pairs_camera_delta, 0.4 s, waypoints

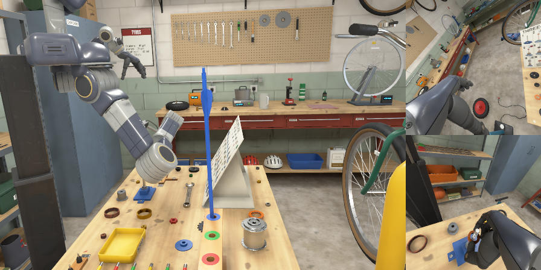R -243 138 1141, -21 97 -8, -65 -8 76, 14, tips 18 26 106, 17 66 108, 6 44 65, -10 42 58, -22 41 53. L -357 -300 1471, 3 97 25, -82 17 -55, 96, tips 15 12 123, 21 -106 124, 4 -106 125, -13 -107 122, -28 -104 102. Base. Camera 1393, -3 -97 -26

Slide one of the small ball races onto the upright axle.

R: position x=+3 y=+62 z=+16 rotation rx=+0.2 ry=+0.1 rz=-0.1 grip=-14 thumb thumb_x=+0 thumb_y=+5 thumb_z=-2 index index_x=+1 index_y=-7 index_z=-3 middle middle_x=+0 middle_y=+1 middle_z=-1 ring ring_x=+0 ring_y=+1 ring_z=-1 little little_x=+0 little_y=+1 little_z=-1 | L: position x=+0 y=+0 z=+0 | base forward=+0 left=+0 turn_left=+0.0
